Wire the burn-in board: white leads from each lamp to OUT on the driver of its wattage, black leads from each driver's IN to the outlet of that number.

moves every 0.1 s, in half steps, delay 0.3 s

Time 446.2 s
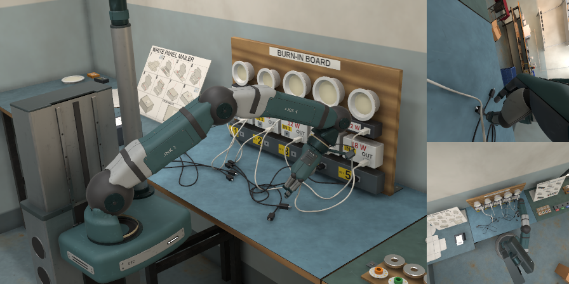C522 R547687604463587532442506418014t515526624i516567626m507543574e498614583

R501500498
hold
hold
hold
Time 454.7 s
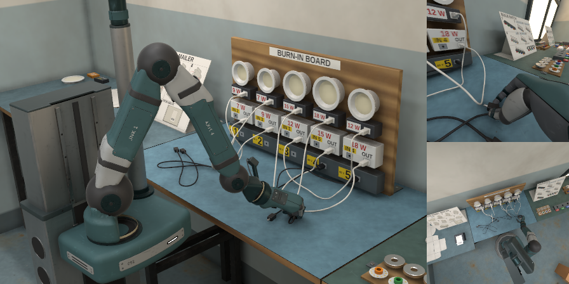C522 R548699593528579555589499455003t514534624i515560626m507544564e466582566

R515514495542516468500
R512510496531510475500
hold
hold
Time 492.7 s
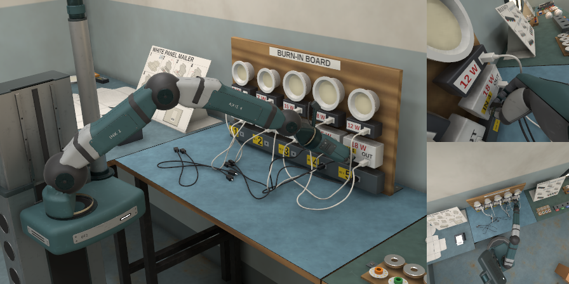C522 R591675633548554569564532430001t514536623i515561626m507545563e464609603

R499500497t501492501i500507500m500499505
R496496492500502500500t501494501i500507500m500499504
R492492486i500503500m500499507
R484484479501502498500i500499500m500500506
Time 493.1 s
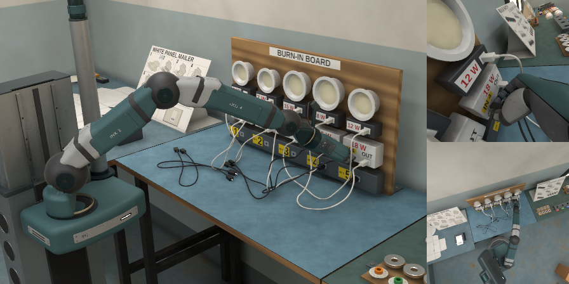C522 R591675634548555569565531430006t514533623i515563625m507545563e464609603

R474476471500504500500m500500505
R454466464500504500500i500498500
R432458460500504500500m499500502
R414458455500506500500
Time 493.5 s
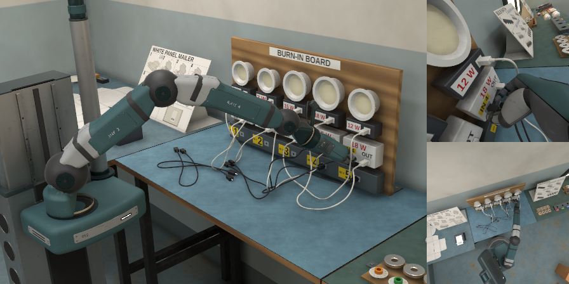C522 R590673631549554568564531429015t515526624i515570625m507543571e462606602

R404464454499506502500
R400474452499506502500
R399482450499506502500
R400488448499508502500
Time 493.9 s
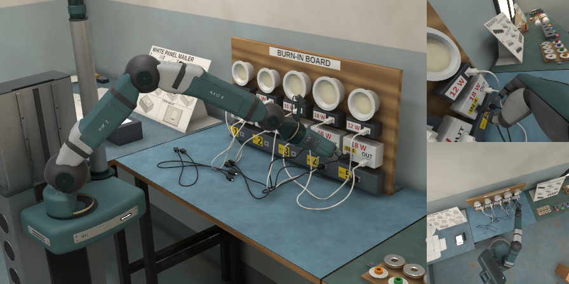C522 R577665622552554566561531427015t515526624i515568625m506543574e451594598

R407492453499508502500
R439494469
hold
R498502499
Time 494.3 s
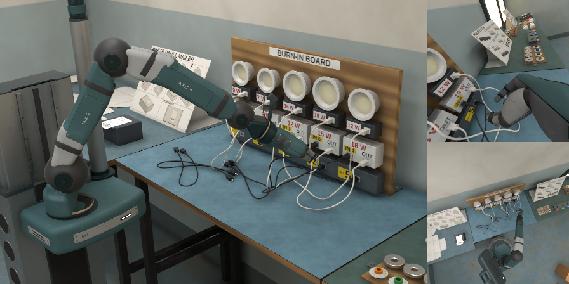C522 R557661611555554564557531424015t515526624i515568625m506543574e433582594

R500502500500500500500
hold
hold
R485502512473476505500t500505500i500496500
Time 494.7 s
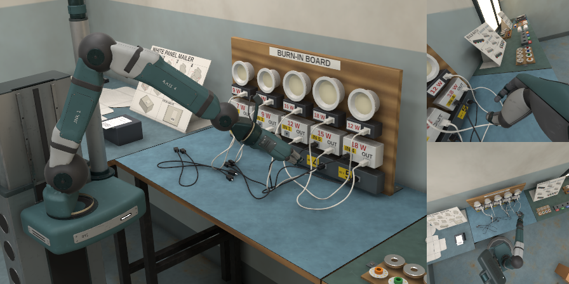C522 R549661607556554562556531423015t515526624i515568625m506543574e427580593

R469504525444452507500
R460506532433438507500t500505500i500495500
R462508535434436505500t500504500i500495500
R462508535434434505500t500504500i500495500
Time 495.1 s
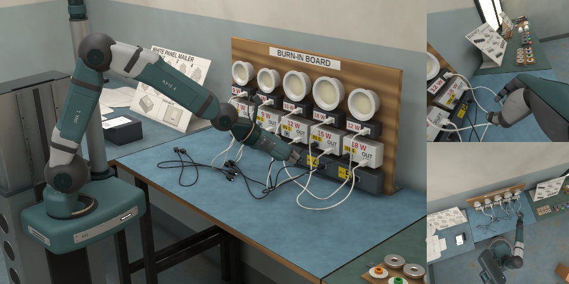C522 R549661607556555562556530423015t515526624i515568625m506543574e426579593

R461508537437432504500t500504500i500495500
R460510539438430505500t500504500i500495500
R458514538439430503500t500504500i500495500
R458516538442428502500t500504499i500496499m500500499
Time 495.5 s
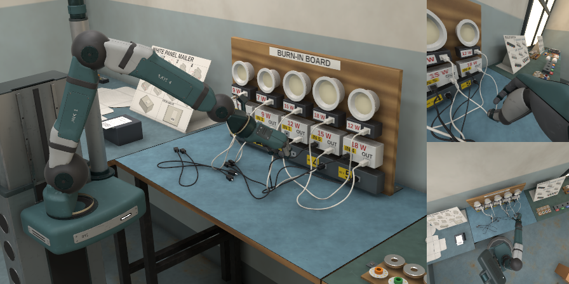C522 R540663613528583547585501447006t515532624i516562626m506543574e422578594

R458522538444428503500t500502500i500498500m501500500
R460538539444426501500t500503499i501496499m500500499
R465558538449430500500t500499500i500501500m500501500
R481592527466450500500t500500501i500501500
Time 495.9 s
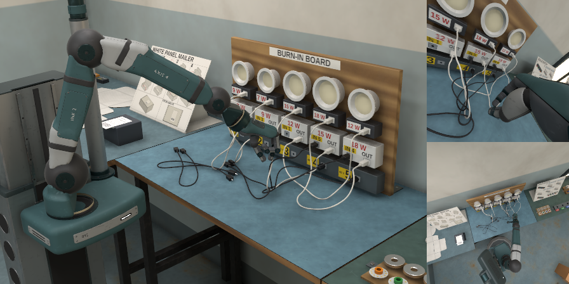C522 R531666618511598516599490497000t515537624i516556626m506543574e419577596

R498612516483474500500t500499501m500500501
R503582510
hold
R499500502501500498500
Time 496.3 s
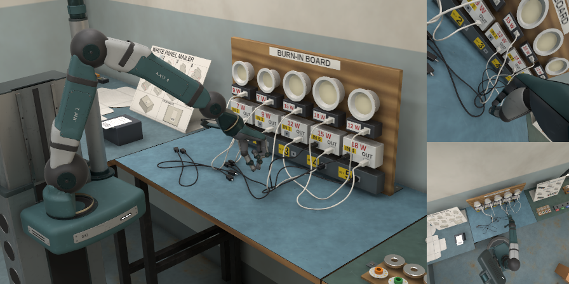C522 R524679624512598481587499550000t515538624i516555625m506544574e423578599

hold
hold
hold
hold
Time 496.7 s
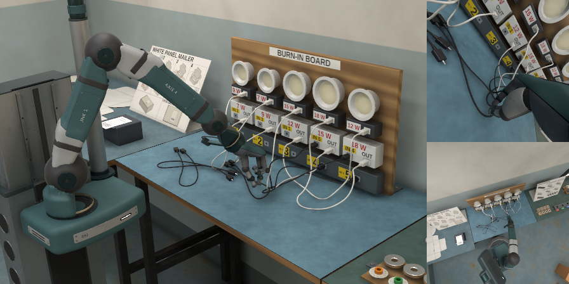C522 R524689625513597479585500553000t515538625i516555625m506544575e429581601

hold
R498512523500496500500
R496526545500490500500
R497536548500490500500
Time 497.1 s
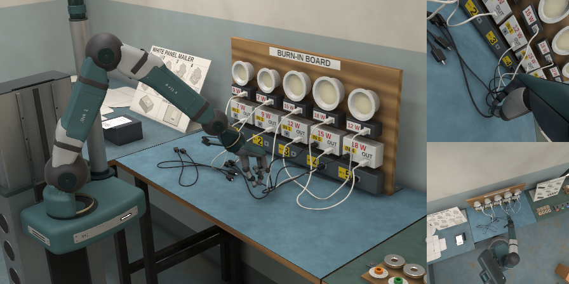C522 R524689625513597480585500553000t515538625i516555625m506544575e429581601

R498538535500492500500
R497536518
R499532502500500500500
R498520482500504500500
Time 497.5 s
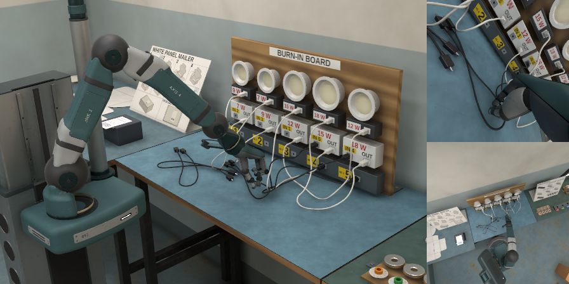C522 R524693632514597480582500557000t515538625i516555625m506544575e432583603

R498506470500506500500
R498504461500508500500
R503504458500510500500
R510504457500510500500
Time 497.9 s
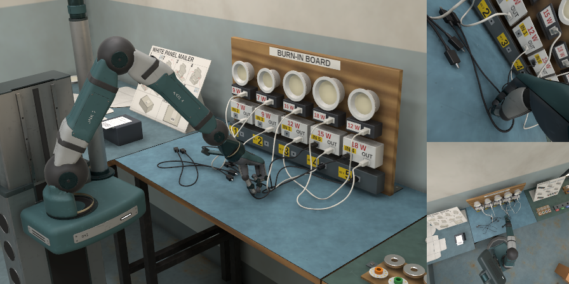C522 R524699633514597480582500558000t516539624i516555625m506544575e436585605

R519504456500510500500t499498500
R526504454500510500500
R526504454499510502500
R524504453499510502500i499501501
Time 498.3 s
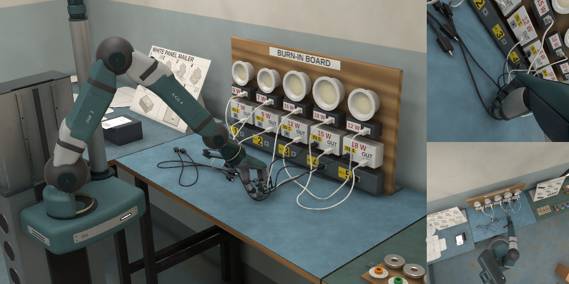C522 R525699624513597480585500552000t516540624i516555625m506544575e435584602

R522504453500510500500t499498500m500500499
R521504450500510500500
R519504449500510500500t499500500
R517506449500510500500t500501500i499502500
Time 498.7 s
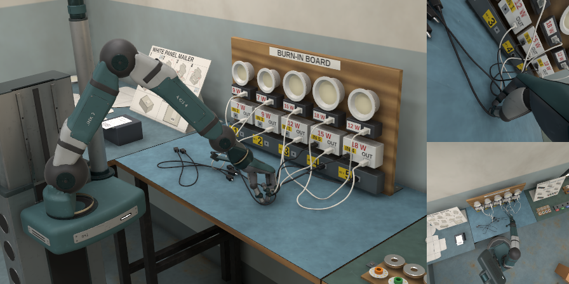C522 R529699617511597479588500547000t515538624i516554625m506544575e438585600

R516506446500510500500
R518506447500510500500
R519504449499510502500i499503500
R520504452499510502500i499504501
